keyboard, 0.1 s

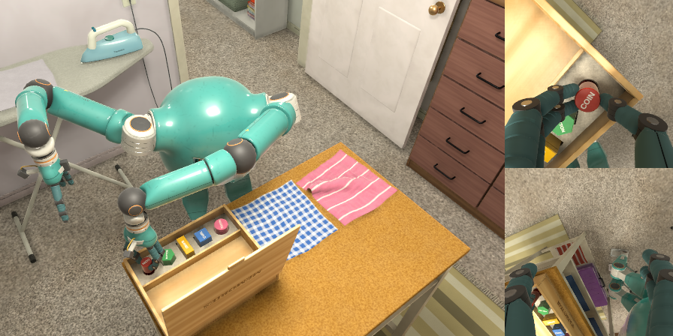R -538 961 754, 4 99 -10, -28 10 95, 126, tips 0 -75 146, 12 74 147, -12 74 147. L -303 1066 610, -2 99 -14, -97 2 26, 23, tips 0 20 145, 12 -20 147, -12 -19 146. Base. Camera 1136, 0 74 67, 100 0 0

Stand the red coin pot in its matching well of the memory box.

L> f3 x15
